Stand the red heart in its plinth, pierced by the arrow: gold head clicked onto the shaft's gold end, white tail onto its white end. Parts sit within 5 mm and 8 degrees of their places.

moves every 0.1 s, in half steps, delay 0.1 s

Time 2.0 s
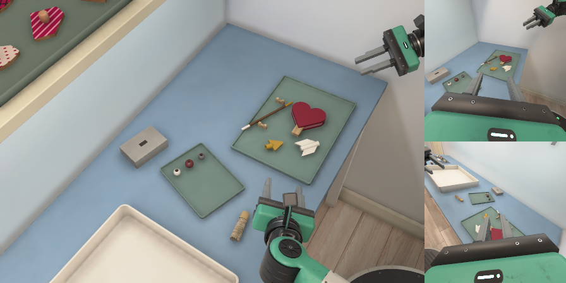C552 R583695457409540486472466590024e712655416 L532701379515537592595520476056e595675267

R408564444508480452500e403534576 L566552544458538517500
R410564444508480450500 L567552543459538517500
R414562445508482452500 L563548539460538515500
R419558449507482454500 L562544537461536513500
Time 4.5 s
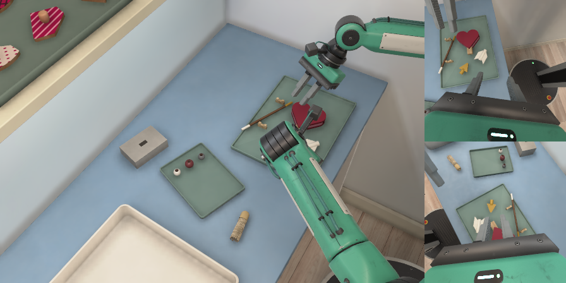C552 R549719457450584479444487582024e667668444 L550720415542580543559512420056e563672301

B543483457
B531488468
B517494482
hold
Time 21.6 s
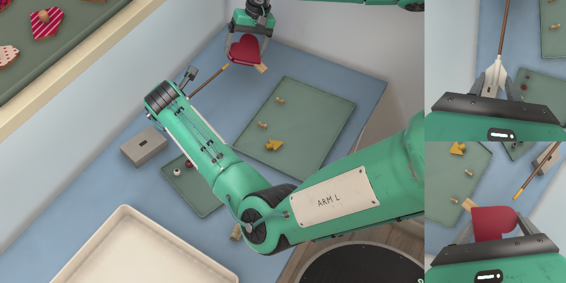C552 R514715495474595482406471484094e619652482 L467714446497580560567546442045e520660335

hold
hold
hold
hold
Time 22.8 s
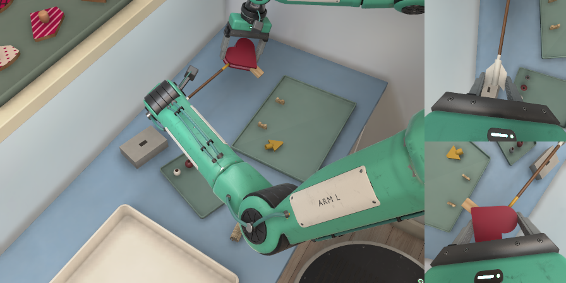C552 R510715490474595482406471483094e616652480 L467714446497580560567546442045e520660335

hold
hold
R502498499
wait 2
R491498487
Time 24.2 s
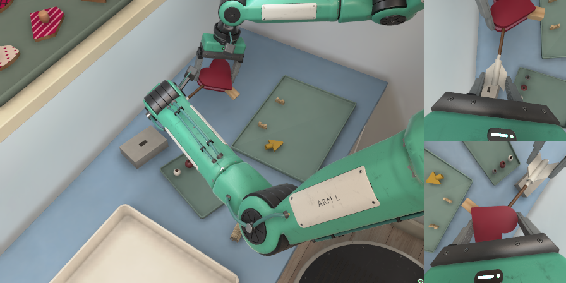C552 R491715468474595482406471483094e599652470 L467714446497580560567546442045e520660335

R473496465
R488498484
hold
R502498499
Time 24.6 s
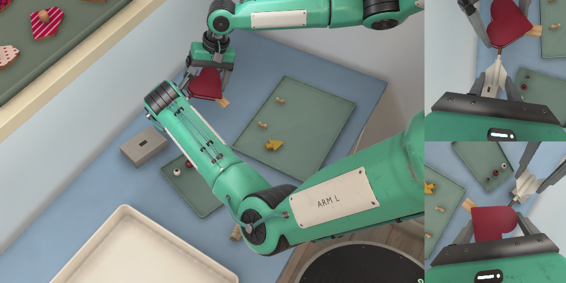C552 R485715462474595482406471483094e593651465 L467714446497580560567546442045e520660335

hold
hold
R502498499500500500517
hold
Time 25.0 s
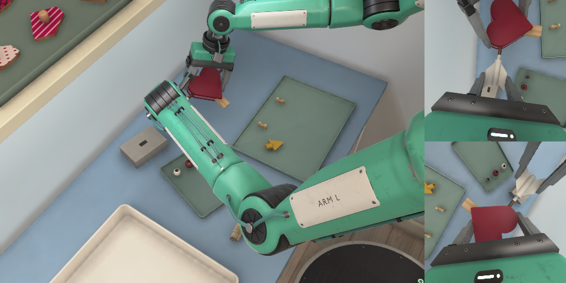C552 R485715462474595482406471483094e593651465 L467714446497580560567546442045e520660335

hold
hold
R504494499
R506484502
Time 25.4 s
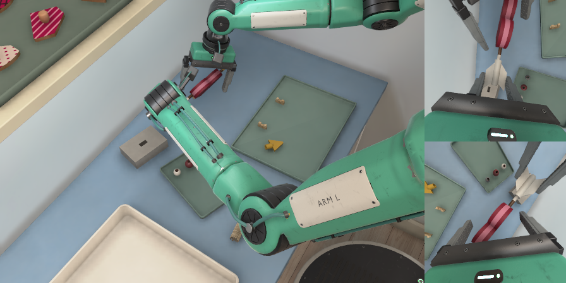C552 R485715462474595481406471483110e593651465 L467715446497580560567546442045e520660335

R510470507
R517446513
R524428517
R534426512498508499500
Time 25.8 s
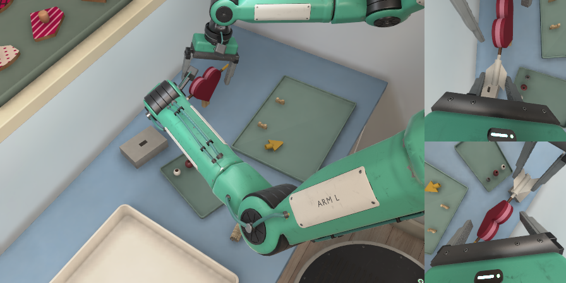C552 R488707464474595482406471483110e595651467 L467715446497580560567546442045e520660335

R544446500492520498460
R559480482487540496460e556528502
R573516463481558494460e574548482
R582552449476570495460
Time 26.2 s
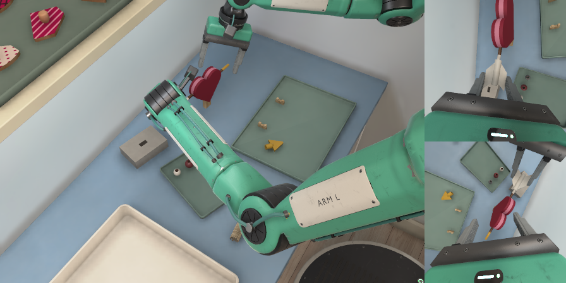C552 R498699463472594481404473504072e604654471 L467715446497580560567546442045e520660335

R583572443474574495467
R581584445474572495500
R575590449477568493500
R572596452479564494500
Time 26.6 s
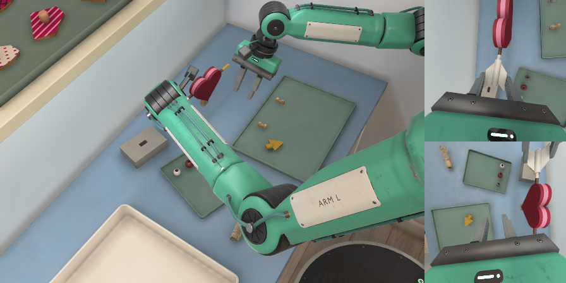C552 R514714453466592480418482555031e624667459 L467714446497580560567546442045e520660335

R567600455481560494500
R562598458482556497500e560524424
R556590464484550497500
R543570473488538497500
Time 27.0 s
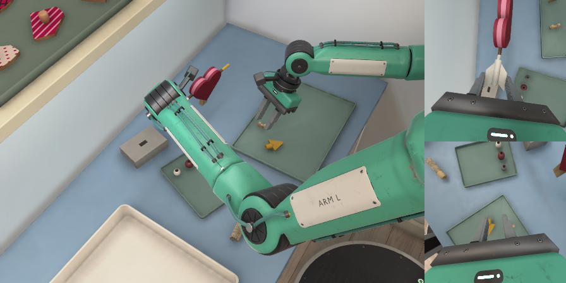C552 R527734444462591482448495586031e639674442 L467714446497580560567546442045e520660335

R530548482492524498500
R513520491496512499500
R507508498
hold
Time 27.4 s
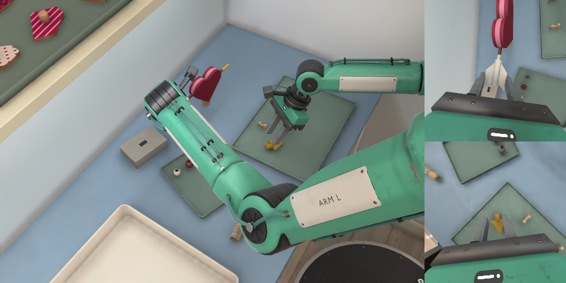C552 R532743441461590483463501593031e644676433 L467714446497580560567546442045e520659335

hold
hold
hold
hold
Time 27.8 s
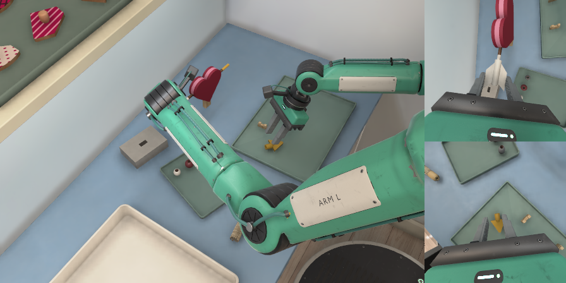C552 R532743441461590483463501593031e644676433 L467714446497580560567546442045e520659335

hold
hold
hold
hold
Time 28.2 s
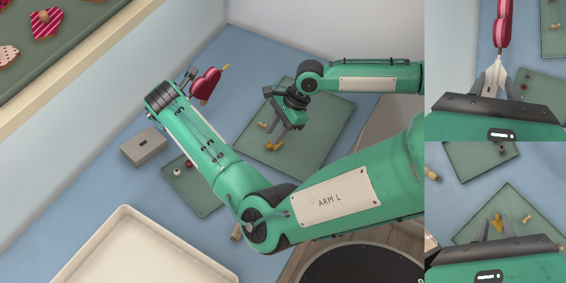C552 R532743441461590483463501593031e644676433 L467714446497580560567546442045e520659335

hold
hold
hold
hold
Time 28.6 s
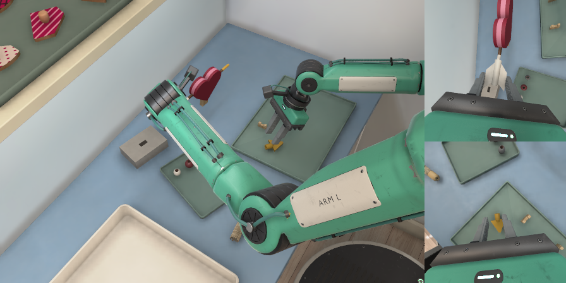C552 R532743441461590483463501593031e644676433 L467714446497580560567546442045e520659335

hold
hold
hold
hold
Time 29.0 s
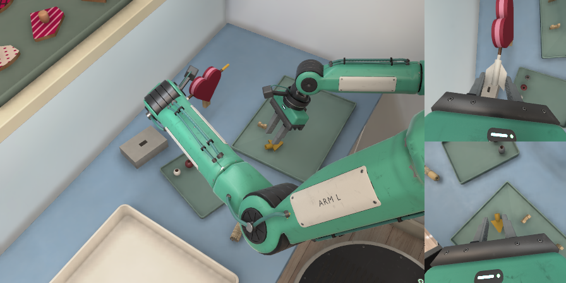C552 R532743441461590483463501593031e644676433 L467714446497580560567546442045e520659335

hold
hold
R500506500
R496516499
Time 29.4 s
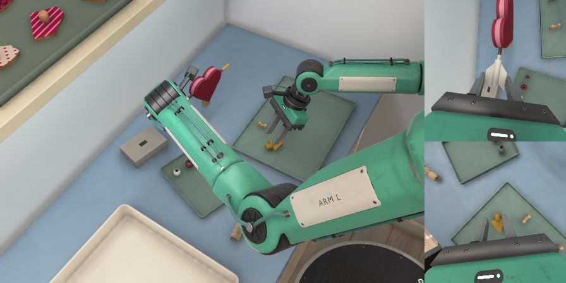C552 R532743441461590483463501593031e644676433 L467714446497580560567546442045e520659335

R492528500499500502500
R490538499499502502500
R492540500
R492534498
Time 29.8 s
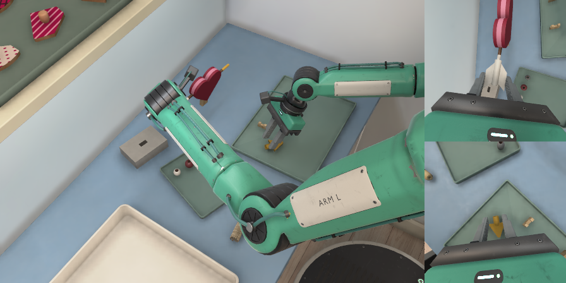C552 R530750441460590483463501593031e641676433 L467714446497580560567546442045e520659335

R494522498
R497512497
R501504498
hold
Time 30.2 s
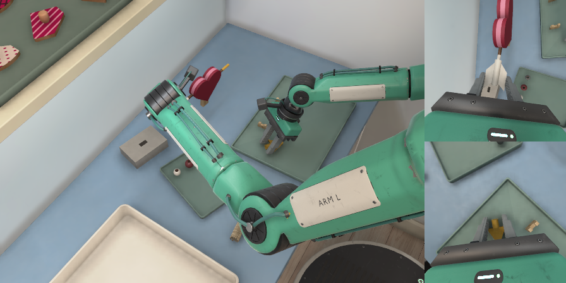C552 R529755441460590483463501593031e638676432 L467714446497580560567546442045e520659335

hold
R502500501500500500469
hold
hold
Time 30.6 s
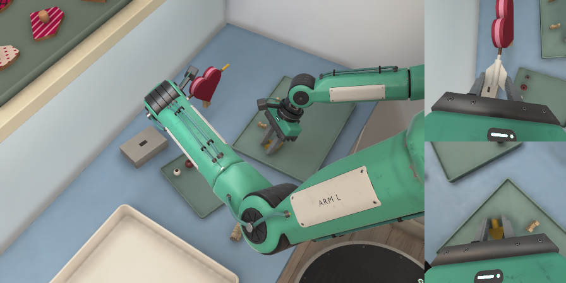C552 R529755441460590483463501593018e638676432 L467714446497580560567546442045e520659335

hold
hold
hold
hold
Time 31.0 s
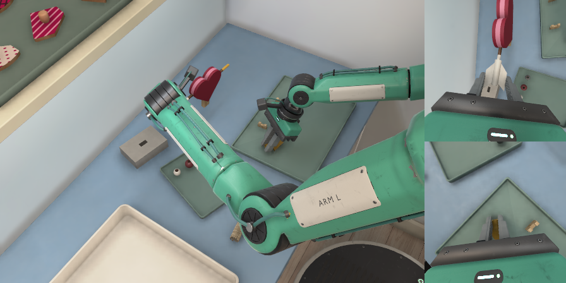C552 R529755441460590483463501593014e638676432 L467714446497580560567546442045e520659335

hold
hold
hold
hold
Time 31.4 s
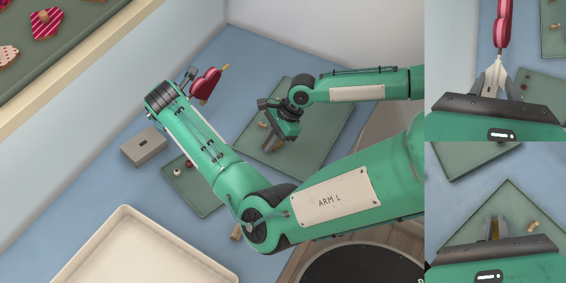C552 R529755441460590483463501593014e638676432 L467714446497580560567546442045e520659335

hold
hold
hold
hold
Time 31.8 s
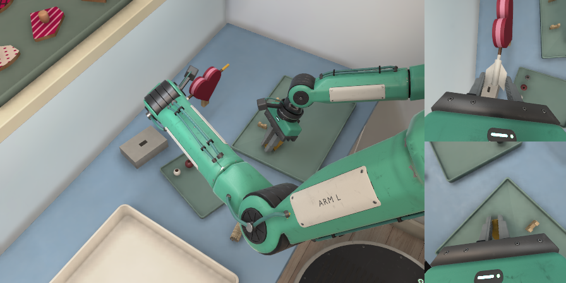C552 R529755441460590483463501593014e638676432 L467714446497580560567546442045e520659335

hold
hold
hold
hold
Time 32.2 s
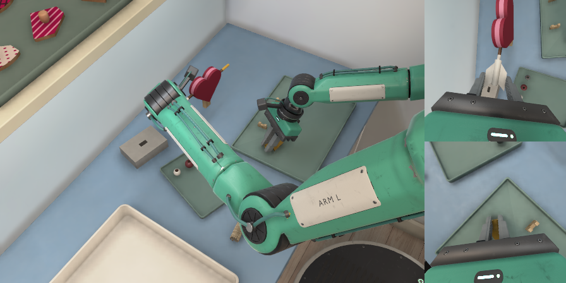C552 R529755441460590483463501593014e638676432 L467714446497580560567546442045e520659335

hold
hold
hold
R502484499e503500509
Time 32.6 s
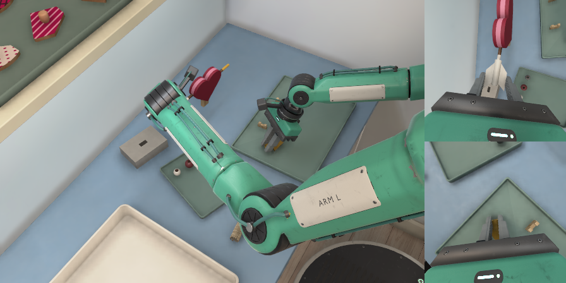C552 R529755441460590483463501593014e638676432 L467714446497580560567546442045e520659335

R500466500
R497444512503496503500
R491432531507492504500
R481428559515486506500
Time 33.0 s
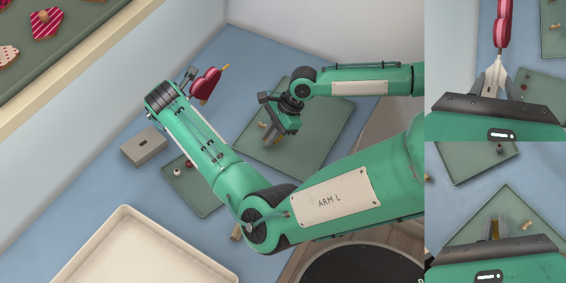C552 R528747442459590484462499592014e640676433 L467714446497580560567546442045e520660335

R469428585522480511500e485486564
R464434602526476512500e481480578
R463434610528474512500e478476581
R463434612530474513500e477474579
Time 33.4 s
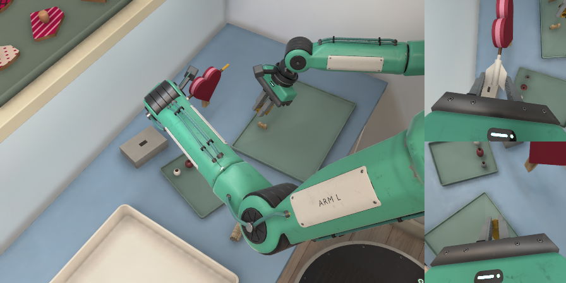C552 R522733460455589492450482584014e638674445 L467714446497580560567546442045e520659335

R462436610530474513500e477472577
R461438605528476512500e475470572
R460440594526478512500e473468563
R460452565520482510500
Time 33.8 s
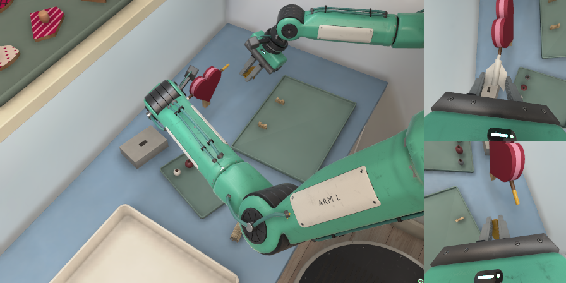C552 R514721483448585501438461568014e634668461 L467714446497580560567546442045e520660335

R462466530514486508500
R470482502509492505500
R479490486
R490496485
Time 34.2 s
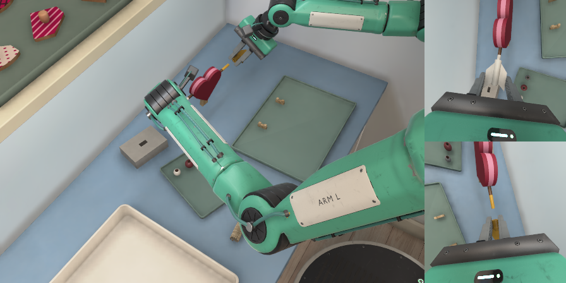C552 R506715489443582504435452559014e629664467 L467715446497580560567546442045e520659335

hold
hold
hold
hold
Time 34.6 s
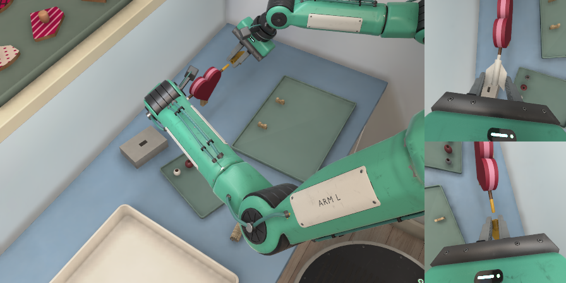C552 R505715488443582504435452559014e628665466 L467714446497580560567546442045e520660335

hold
hold
hold
hold
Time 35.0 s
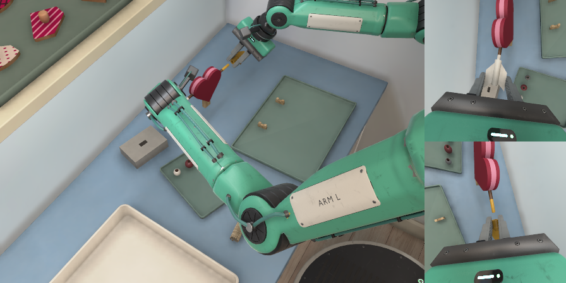C552 R505715488443582504435452559014e628665466 L467714446497580560567546442045e520659335

hold
hold
hold
hold
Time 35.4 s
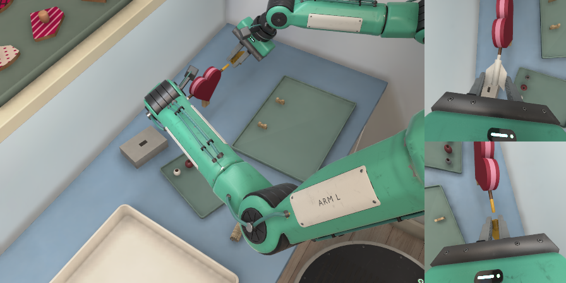C552 R505715488443582504435452559014e628665466 L467714446497580560567546442045e520659335

hold
hold
hold
R499496496
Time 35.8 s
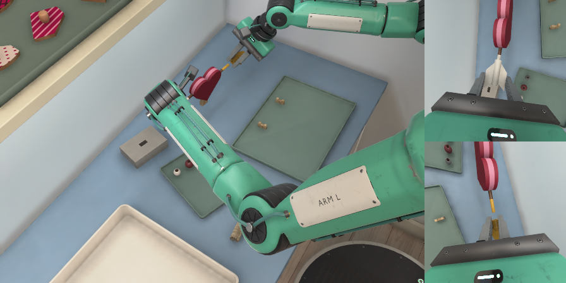C552 R505715488443582504435452559014e628665466 L467714446497580560567546442045e520659335

R498496493
R495494490
R492494485
R489494482
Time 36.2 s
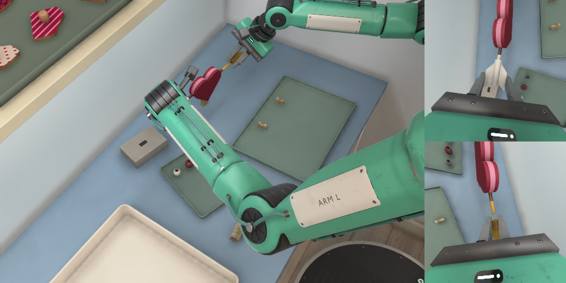C552 R505715487443582504435452559014e628665466 L467714446497580560567546442045e520659335

R487496480501500498500
R485498479
R483498478
R482498476
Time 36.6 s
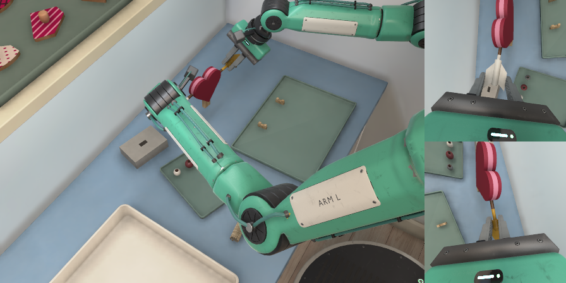C552 R502714483444583505434453559014e625665464 L467714446497580560567546442045e520659335

R479498471 L506498502502500499500
R479498467 L509498505
R477496466
R479494467
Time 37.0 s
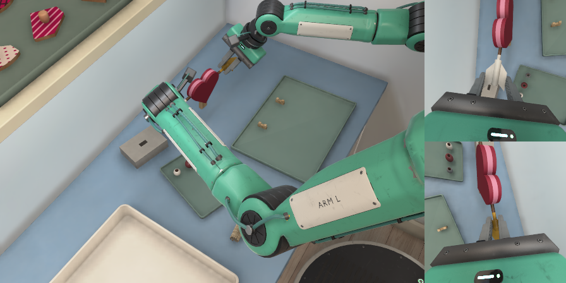C552 R499715481446584506434453559014e622665461 L466715444496580559567546442045e520660334

R480494469496496505500
R483494472
hold
hold
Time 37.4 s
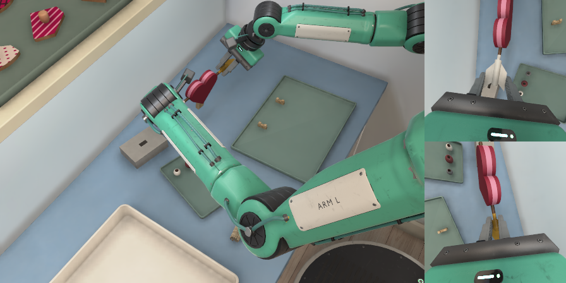C552 R498715480446584507434452558014e620666460 L465715443496581559567546442045e520659334

hold
hold
hold
hold
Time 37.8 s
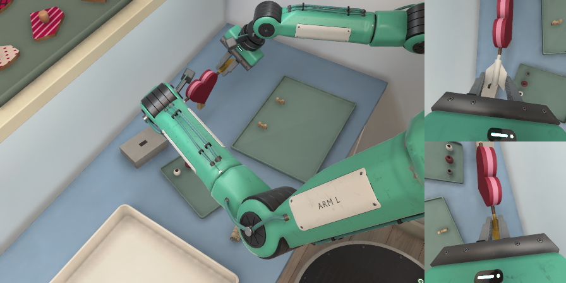C552 R498715479446584507434452558014e620666460 L465715443496581559567546442045e520659334

hold
hold
hold
hold
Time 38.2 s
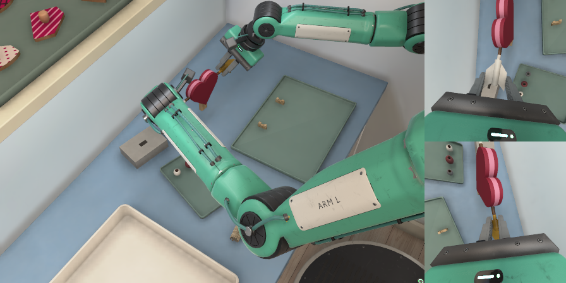C552 R498715479445584507434452558014e620666460 L465715444496580559567546442045e520659334

hold
hold
hold
hold
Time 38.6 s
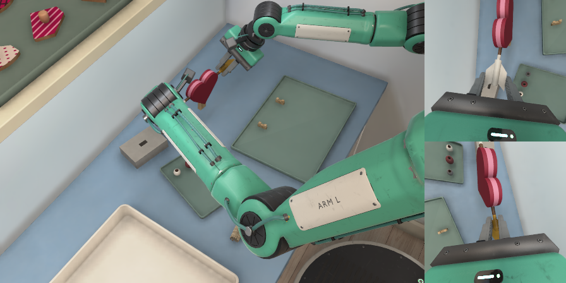C552 R498715479445584507434452558014e620666460 L465715444496580559567546442045e520659334

hold
hold
hold
R486494477
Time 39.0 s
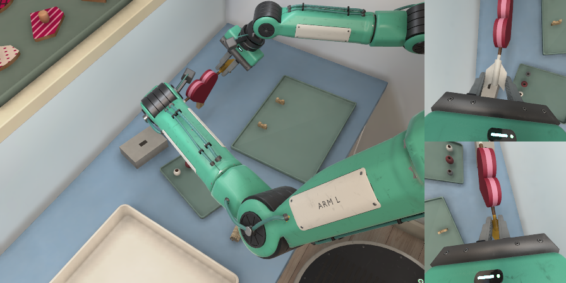C552 R498715479445584507434452558014e620666460 L465715444496580559567546442045e520659334

R483494474e485496500
R480494469
R479494467
R479494467
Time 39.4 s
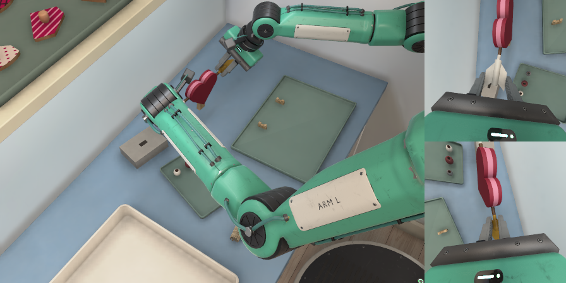C552 R497715479446584507434453559014e620665461 L465715443495581559567546442045e520659333

R479492467
R480492467
hold
hold
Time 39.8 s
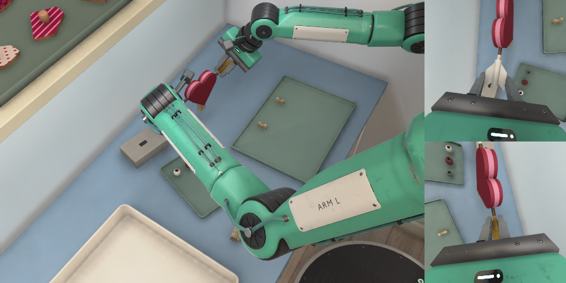C552 R496715478446584508434453559014e619665460 L464715443495581559567546442045e520660333

hold
hold
R492494483497498503500 L514496510503502497500
R499496496500500500518 L504496499502500499500
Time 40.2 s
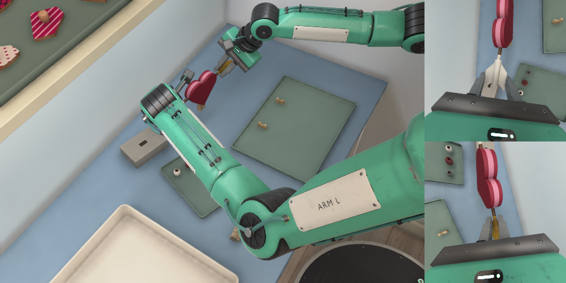C552 R496715478446584508434453559014e619665460 L464715443495581559567546442045e520660333

R501498498 L502498499
R502500499
R504500499
R502500499498500499534 L501496498501500502500
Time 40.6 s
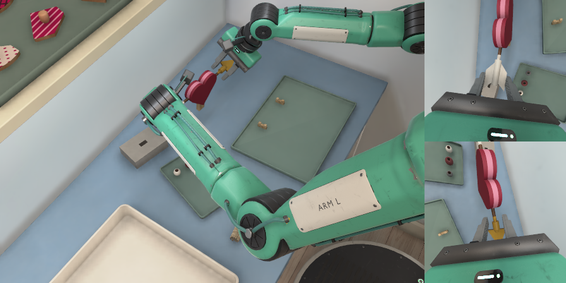C552 R496715478447584508434453559032e618665460 L464715443496580559567546442045e520660333

R499500496495500496500 L501496498506500508500e500502492
R495500490489498495500 L501498498514500515500
R491502483480496490500 L498500499525500528500
R486504475471496485500 L498498499534500539500
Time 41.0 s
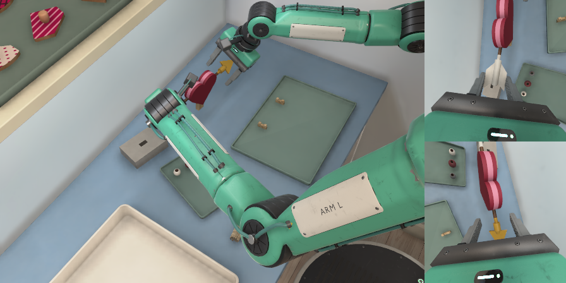C552 R495716477449586502432458560066e617665460 L464715443490576564564555446045e521661331

R482502470465496484500 L498498501540500547500e540526457
R480504469467494484500 L498494501542500548500
R481504472473494486500 L502494501536500542500
R482504476480496490500 L501492502530500534500
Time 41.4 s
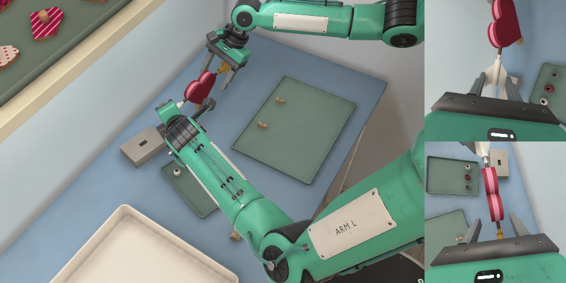C552 R491717471459589480426481565066e606661461 L464714444470548582541585465045e528666322

R485502479484498491500 L501492502526500531500
R482502476484498491500 L499494498528498533500e405442491
R476504470484498491500 L499496489532498539500
R476504470485498494500 L509490497533504537500
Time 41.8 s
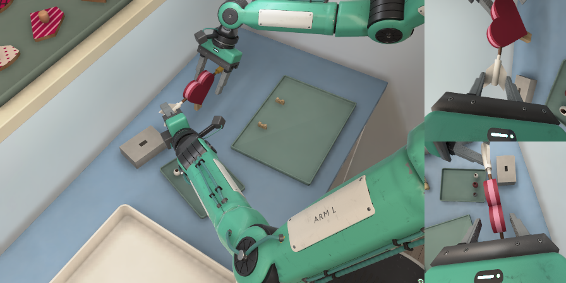C552 R487718466466589468424494565066e597656460 L463715444460523589519597483045e517660317

R483500478489498495460 L507490498525504528500
R493498488494500498460 L508492500514502517500
R500498494498500499460
R504498499500500500460
